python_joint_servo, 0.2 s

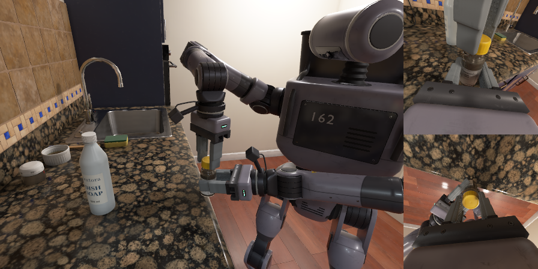R joints -44 132 52 105 118 -82 -117, 420 -269 156, 0 1 -100, -31 -95 -1, 38. L joints 83 -5 -104 82 -15 -13 -78, 420 -272 92, 25 -95 -20, -97 -25 -1, 42. Torso joints 380. Camera 825 -37 425, -78 -49 -39, -54 84 3
right.servo_j([-0.771, 2.304, 0.913, 1.832, 2.064, -1.435, -2.041])
right.gripper.move(0.038)
left.servo_j([1.445, -0.096, -1.820, 1.422, -0.262, -0.229, -1.355])
left.gripper.move(0.042)
torso.move(0.380)

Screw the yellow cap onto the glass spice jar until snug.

right.servo_j([-0.730, 2.333, 0.848, 1.837, 2.091, -1.399, -1.643])
right.gripper.move(0.000)
left.servo_j([1.451, -0.097, -1.822, 1.423, -0.257, -0.232, -1.354])
left.gripper.move(0.033)
